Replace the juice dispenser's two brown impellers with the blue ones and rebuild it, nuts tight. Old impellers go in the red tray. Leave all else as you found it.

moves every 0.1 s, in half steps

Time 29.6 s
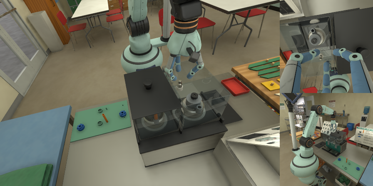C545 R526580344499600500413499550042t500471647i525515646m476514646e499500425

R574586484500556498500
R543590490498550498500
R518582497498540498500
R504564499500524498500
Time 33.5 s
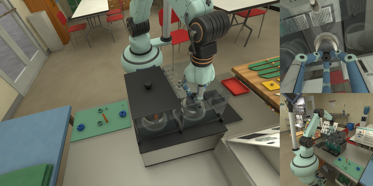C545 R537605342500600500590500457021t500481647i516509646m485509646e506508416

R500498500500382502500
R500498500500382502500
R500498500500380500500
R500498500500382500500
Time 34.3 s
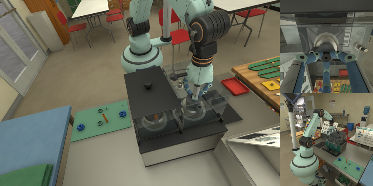C545 R537605342500600500522500597021t500481647i516509646m485510646e506508416

R500498500500408500500
R500498500500456500500m514489491
hold
hold
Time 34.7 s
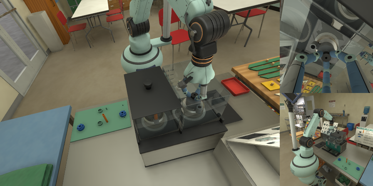C545 R537605342500600500481500598021t500481647i516509646m484509646e506508416

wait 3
R500496500
hold
hold
R500496500500504500500t500507497i493494496m507494496
R500496500500514500500t500499500i499500500m501500500
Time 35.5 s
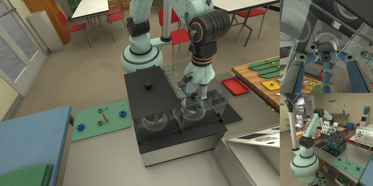C545 R537605342500600500483500599022t500481647i517509647m484510646e506508416

R500496500500550500500t500498500i502501500m498501500
R500496500500590500500t500496500i503502500m496501500
R500498500500610500500t500495499i505503499m495502499
R500500500500616500500t500495500m495502500
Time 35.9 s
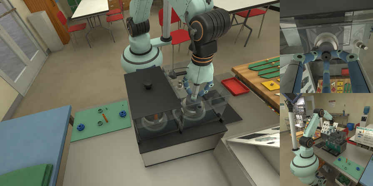C545 R537604342500600500549500587032t500476646i521512646m480512646e506508417

R500502500500618500500t500498500i502502500m497501500
R500500500500618500500
R500500500500618500500
R500500500500618498500
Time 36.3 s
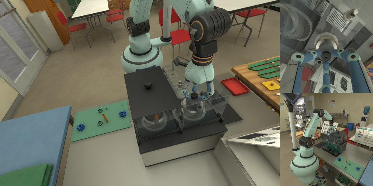C545 R537604342500600500596500526035t500474647i522513646m478512646e506508417

R500500500500616498500
R500500500500618500500
R500500500500618500500
R500500500500618498500
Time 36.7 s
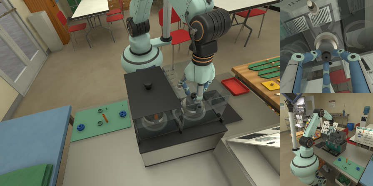C545 R537604342500600499574500433035t500474647i522513646m478512646e506508417

R500500500500618498500
R500500500502620500500
R500500500502618500500
R500500498500618498500
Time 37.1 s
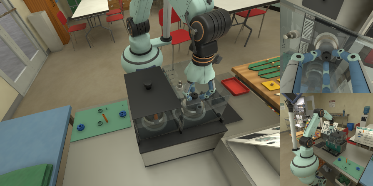C545 R537604342500600500505500400035t500474647i522513646m478512646e506508416

R500500500498618498500
R500500500500618500500
R500500500500618500500
R500500500500618500500
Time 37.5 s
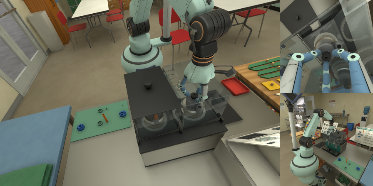C545 R537604342500600500418500442035t500474647i522513646m478512646e506508416

R500500500500616498500
R500500500500618498500
R500500500500618500500
R500500500500618500500
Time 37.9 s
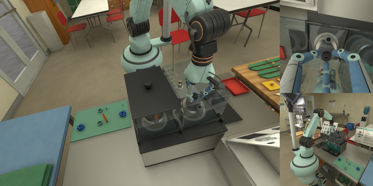C545 R537604342500600500404500528035t500474647i522513646m478512646e506508416

R500500500500618500500
R500500500500608500500
R500500500500568500500
R500500500500524500500
